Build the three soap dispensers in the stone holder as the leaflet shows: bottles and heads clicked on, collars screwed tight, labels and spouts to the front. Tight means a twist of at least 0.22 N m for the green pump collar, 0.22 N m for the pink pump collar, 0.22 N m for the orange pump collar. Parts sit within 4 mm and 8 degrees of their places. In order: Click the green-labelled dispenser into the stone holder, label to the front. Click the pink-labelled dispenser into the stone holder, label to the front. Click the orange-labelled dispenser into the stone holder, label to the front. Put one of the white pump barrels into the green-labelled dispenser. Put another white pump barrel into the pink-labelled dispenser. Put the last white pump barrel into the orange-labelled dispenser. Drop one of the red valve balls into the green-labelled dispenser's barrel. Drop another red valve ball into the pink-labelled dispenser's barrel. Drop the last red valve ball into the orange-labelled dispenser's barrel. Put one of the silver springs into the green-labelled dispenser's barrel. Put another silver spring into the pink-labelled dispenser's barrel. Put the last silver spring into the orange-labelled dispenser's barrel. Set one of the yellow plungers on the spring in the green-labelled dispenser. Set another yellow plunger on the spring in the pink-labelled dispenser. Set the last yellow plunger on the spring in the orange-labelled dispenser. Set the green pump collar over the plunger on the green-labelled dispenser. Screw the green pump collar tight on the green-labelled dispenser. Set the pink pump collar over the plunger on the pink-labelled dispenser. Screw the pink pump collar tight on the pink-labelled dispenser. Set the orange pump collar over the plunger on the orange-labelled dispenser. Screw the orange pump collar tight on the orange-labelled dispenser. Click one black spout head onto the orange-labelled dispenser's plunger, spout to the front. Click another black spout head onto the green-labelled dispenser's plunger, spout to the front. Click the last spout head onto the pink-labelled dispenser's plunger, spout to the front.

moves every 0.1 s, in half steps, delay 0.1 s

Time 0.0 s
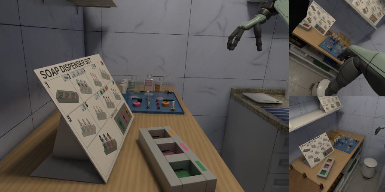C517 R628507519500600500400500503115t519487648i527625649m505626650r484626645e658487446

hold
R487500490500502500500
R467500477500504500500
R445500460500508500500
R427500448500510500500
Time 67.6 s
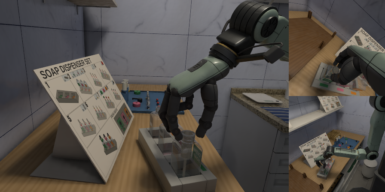C517 R526547358503600500400503494034t519529649i531582650m508582650r486549573e626497411

Rr500499504
R499480501
R498454504500502500500t500501500i500499500m501499500
R489450532500504500500t500499500i500501500m501501500r500500501
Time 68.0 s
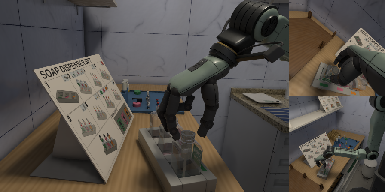C517 R526545358503600500400503494040t519526649i531586650m508585650r486548579e626497411

R478464567500506500500
R471480591500508500500
R468494600500508500500
R467502602501508501500
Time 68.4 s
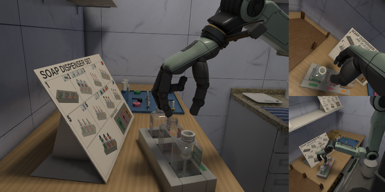C517 R522537370503600499400503499041t519526649i531587650m509586650r486548580e626497411

R466504601501508501500
R466502601501508501500
R466502604501508501500
R466502604503508500500
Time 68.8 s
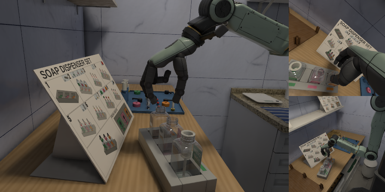C517 R514537392503600499400503504042t519526649i531587650m509586650r486548580e626497410

R466502601504508502500
R466502601503508503500
R466502601501508501500
R466500601501508501500
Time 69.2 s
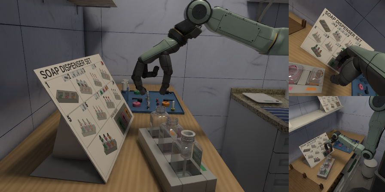C517 R507538415502600499401502510042t519526649i531587650m509586650r486548580e620497410

R467502602503508500500
R467502602503508500500
R466500601501508501500
R466500601501510501500
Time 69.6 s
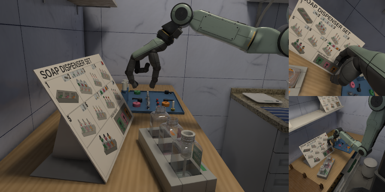C517 R500538438502600499401502516042t519526649i531587650m509586650r486548580e610496414

R467502602501510501500
R468502600501508501500
R468502600501508501500
R466500601503508503500
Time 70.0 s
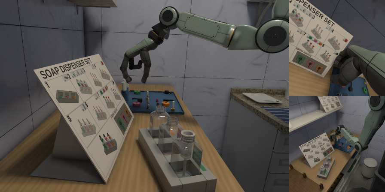C517 R492539460501600499402501522042t519526649i531587650m509586650r486548580e599493422

R467500602504508502500
R467500602503508500500
R466502601501508501500
R468506597501508501500
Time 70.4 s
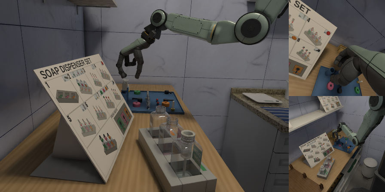C517 R485539483501600500404501528042t519526649i531587650m509586650r486548580e587488433

R469510590501508501500
R478522564501506501500
R489536529
R497532506
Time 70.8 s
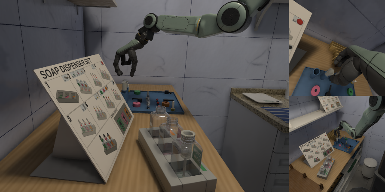C517 R479542502500600499406501533042t519526649i531587650m509586650r486548580e577479445

hold
hold
hold
R500512492
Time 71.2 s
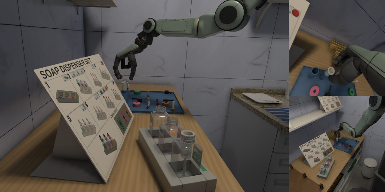C517 R478546503500600500406500533042t519526649i531587650m509586650r486548580e576478446

R498522486t500504500i500497500m500498500
R497524489t500507500i500494500m500495500
R499520496i500494500m500491500
R500512500t500506500i500494500m500495500
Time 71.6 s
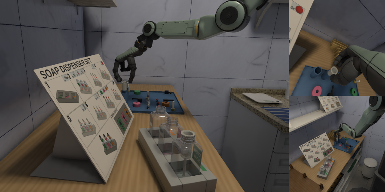C517 R478549501500600500406500533036t519529649i531584650m509584650r486548580e576478445

Rt500505500i500494500m500495500
Rt500504499i500497499m500499499r500500499
Rt500504498r500501497
R501500499t501506498i500497499m499496499r500500496
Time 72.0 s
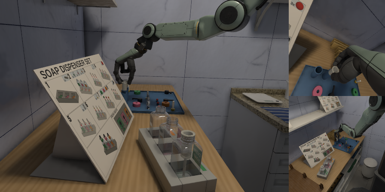C517 R478551501500600500406500533025t519534649i531578650m509578650r486548579e576478445

Rr500500496
Rr500501497
hold
R500494500
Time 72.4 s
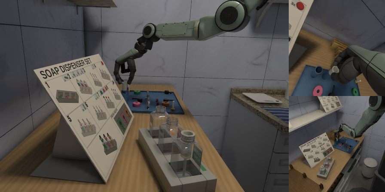C517 R478551501500600500406500533024t520534649i531577650m508578650r486549575e576478445

R500462500
R500428500
R500414500
R501424499
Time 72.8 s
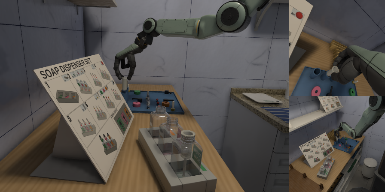C517 R478543501500600500406500533024t520534649i531577650m508578650r486550574e577479444

R500450500
R499470499
R502466490
R506454478500498500500
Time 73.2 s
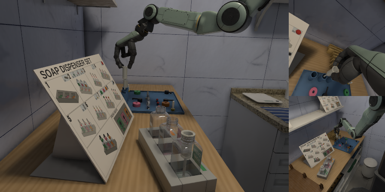C517 R478531500500600500406500533024t520534649i531577650m508578650r486550574e577479444

R518462447500496500500t499506499i499497499m501497499r500500499
R529476417500492500500
R534488402500492500500
R534490399499492499500
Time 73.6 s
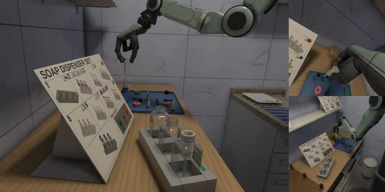C517 R482523490499600501405499530024t519534649i531577650m509578650r486550573e582484438

R532490400499492499500
R534490402499492499500
R535490401499490499500
R534490399499490499500
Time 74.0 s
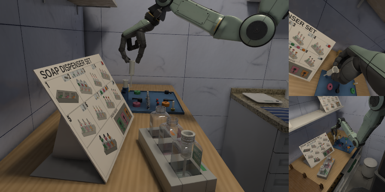C517 R489520468499600501403499525024t519534649i531577650m509578650r486550573e592491426

R534490399499492499500
R534490399499492499500
R534490399499490499500
R534490402497490500500
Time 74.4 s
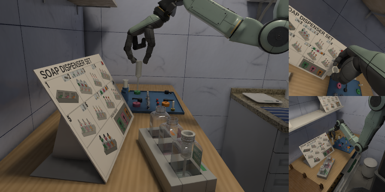C517 R497518446499600501402499519024t519534649i531577650m509578650r486550573e602495417

R534490402497492500500
R535490401499492499500
R534490399499492499500t501506499
R532490400499492499500
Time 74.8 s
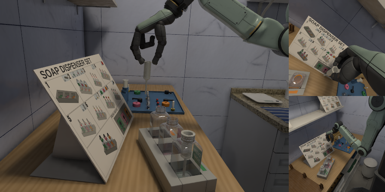C517 R505515425499600501401499513024t519534649i531577650m509578650r486550573e611496412

R532490400499490499500
R534490402499490499500
R534490402499492499500
R534490402497492500500
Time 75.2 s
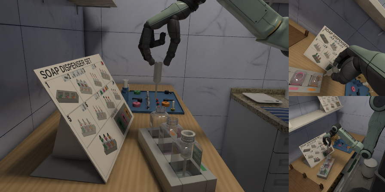C517 R512513403499600501400499506024t519534649i531577650m509577650r486550573e618497409

R532492406497492500500
R529500415499492499500
R519518444499494499500
R509532475
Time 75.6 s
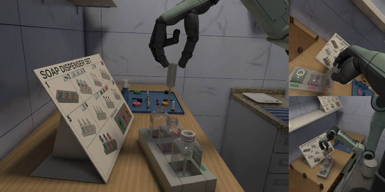C517 R519512383499600501400499501024t519534649i531577650m509577650r486550573e621497409

R502524493
R500508500
hold
hold
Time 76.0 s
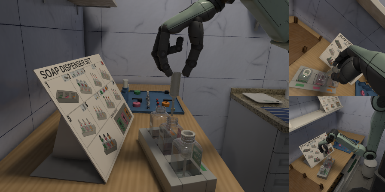C517 R520516379500600500400500499024t519534649i531577650m509577650r486550573e623497409

R499526499503500497500
R497554500506500495500
R497568500504500496500
R499568499503500497500
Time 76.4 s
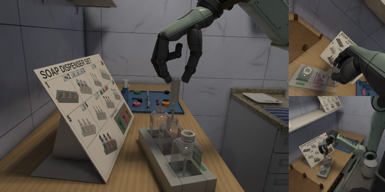C517 R520522379502600503400502500024t519534649i531577650m509577650r486550573e624497410

R501554499
R500542500
R500546500
R501554501
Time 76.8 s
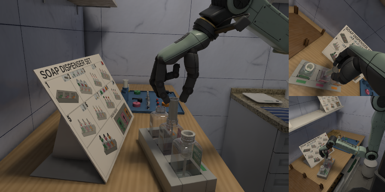C517 R520534379503600504400503500024t519534649i531577650m509577650r486550573e626497411

R501552501
R500542500
R500524500
R500508500
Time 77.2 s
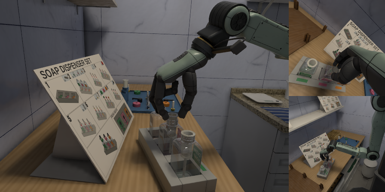C517 R520545379503600504400503499024t519534649i531577650m509577650r486550573e629497411

Rt502506499m499497499
hold
Rt501505499i500499500
R500502500t500502500m501499500
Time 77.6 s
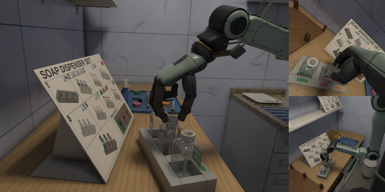C517 R520546379503600504400503500024t520534649i531577650m508577650r486550573e629497411

Rt499500500i500500499m501501500
R500502500t499499500i500501500
R500502500t499499500m500501500
R500502500t500499500i500501500m500502500
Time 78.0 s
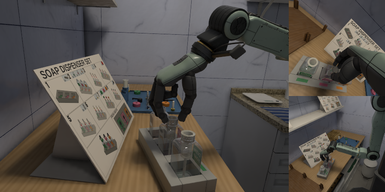C517 R520546379503600504400503499026t519533649i531578649m509578650r486550573e629497411

Rt500497500i500503500m500504500
Rt500493499i500507500m500507500r500499502
Rt500495499r500499504
Rr500499505
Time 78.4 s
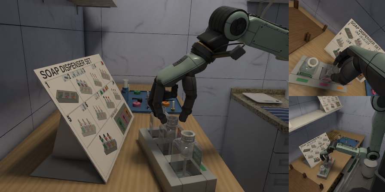C517 R520547379503600504400503499034t519529649i531582650m509583650r486549573e629497411

R500492500r500500504
R500466503m499500500
R495448515501502501500t500499500i500501500m499501500
R484456550501508501500r500500501
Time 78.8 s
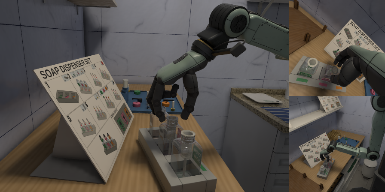C517 R520544380503600504400503499040t519526648i531585650m509586650r486549579e629497411

R474472583500512500500
R469488598499512501500
R469498604499512501500
R469504607500514500500
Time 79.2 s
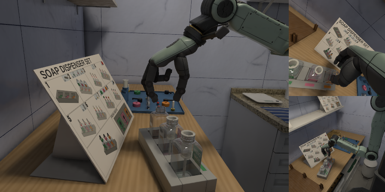C517 R515537395502600503400502507042t519526648i531586650m508587650r486549580e627497410

R469502607501514501500
R467502605501514501500
R469502604501514501500
R469502604501514501500
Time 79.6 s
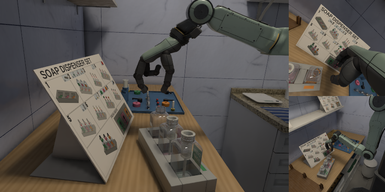C517 R508537418502600502401502517042t519526648i531586650m508587650r486549580e621497410

R469502604501514501500
R469502604501514501500
R467502605501514501500
R469502604501512501500
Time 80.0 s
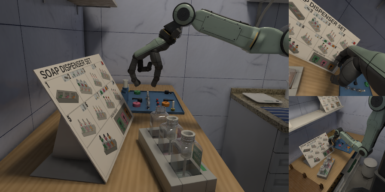C517 R502538441502600501404501527042t519526648i531586650m508587650r486549580e612496413

R469502604501512501500
R469502604501514501500
R467500605501514501500
R467500602501514501500
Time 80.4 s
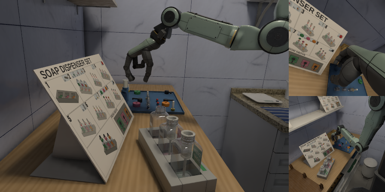C517 R495538464501600501407501536042t519526648i531586650m508587650r486549580e600494421

R467500602501514501500
R469502604501514501500
R469502604501514501500
R467502602501514501500
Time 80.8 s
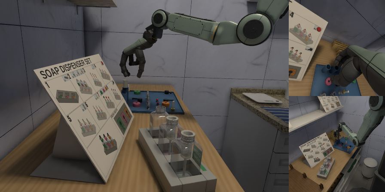C517 R488539487501600500411501545042t519526648i531586650m508587650r486549580e588488432

R466502601501512501500
R469506595501512501500
R475514581501512501500
R483528549
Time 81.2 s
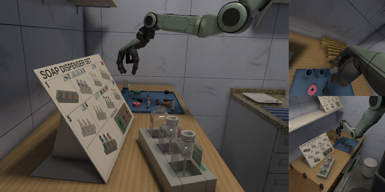C517 R481540510501600500416501554042t519526648i531586650m508587650r486549580e577478445

R492536518503504503500
R499524501
R499508496501500501500
hold
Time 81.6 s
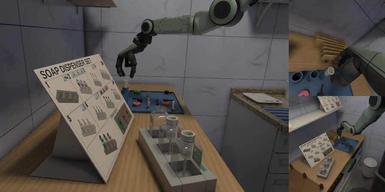C517 R479546517500600500418500557042t519526648i531586650m508587650r486549580e573474450

hold
R497512494
R495522489t500501501i500498500m500498500
R496524490t500504501i500495500m500494500
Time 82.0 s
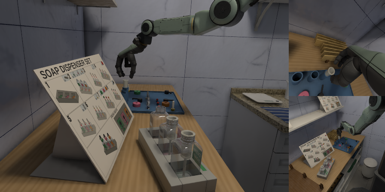C517 R478547516500600500418500557042t519526648i531586650m508587650r486549580e572474450

R499520493t500508500i500492500m500491500
R500512497t500506500i500495500m500494500
Rt500505500i500495500m500495500
Rt500505500i500496500
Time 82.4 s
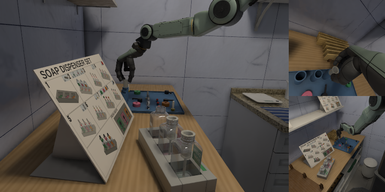C517 R478551514500600500418500557028t519532649i531579650m508579650r486549580e572473450

Rt501503499i499499500m500498499r500500499
Rr500500497
Rr500500496
Rt500505499i500497499m500496499
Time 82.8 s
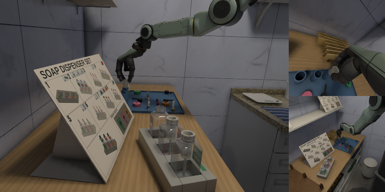C517 R478551514500600500418500557026t520533649i531578650m508578650r486549578e572473450

Rr500501497
R500494500
R500462500
R500428500
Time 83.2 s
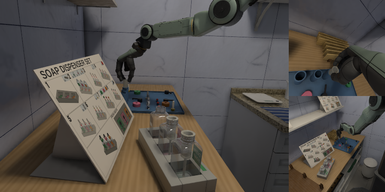C517 R478550514500600500418500557025t520533649i531577650m508577650r486550574e572473450

R500416500
R500424500
R500448500
R500468500
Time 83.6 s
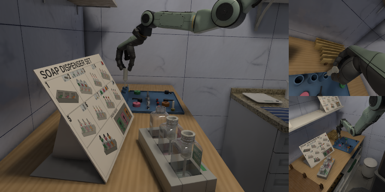C517 R478534514499600501418499557025t520533649i531577650m508577650r486550574e574475448

R503466492499498499500
R508454476500496500500
R519462444500490500500
R526476414499486499500
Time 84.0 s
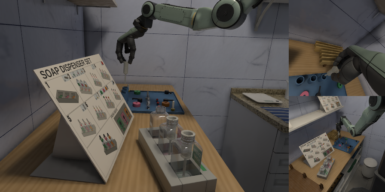C517 R479526512499600501417499556025t519533649i531577650m508577650r486550574e575477447

R531484399499484499500
R531488396500484500500
R533490398499484499500
R531490399499484499500
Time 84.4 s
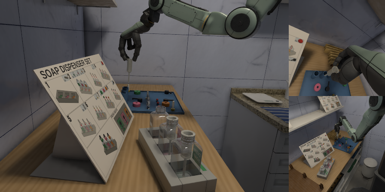C517 R485521492499600501411499546025t519533649i531577650m508577650r486550574e584486436

R531488399499484499500
R533490398499484499500
R533490398499484499500
R533488398497484500500
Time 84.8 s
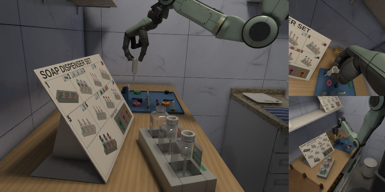C517 R492519470499600501407499536025t519533649i531577650m508577650r486550574e594491425

R533488398496484498500t499505499i500498500r500500499
R531490399499484499500
R530490398499484499500
R531488396499484499500
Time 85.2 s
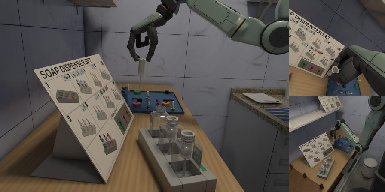C517 R499516448499600501403499524025t519533649i531577650m508577650r486550573e603495417

R533488398499484499500
R533490398499484499500
R531488399497484500500
R531488399497484500500
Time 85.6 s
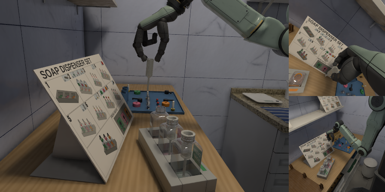C517 R507513426499600501401499513025t518533649i531577650m508577650r486550573e612496412

R531492402499484499500
R528500410499484499500
R519518438
R508532471497496500500
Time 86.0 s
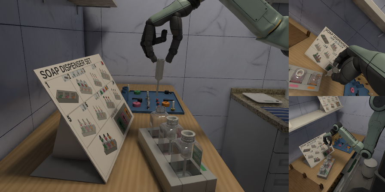C517 R513511405499600501400499501025t518533649i531577650m508577650r486550573e618497409

R502526490
hold
hold
hold
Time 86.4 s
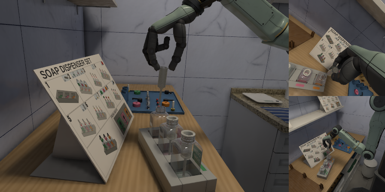C517 R515516401499600500400499500025t518533649i531577650m508577650r486550573e622497409

R497526500497500494500
R494552503496500490500t501501500
R496566504497500491500t501498501m500501501r500499507
R497566500499500496500t501501500i500499500m500499500r500499505
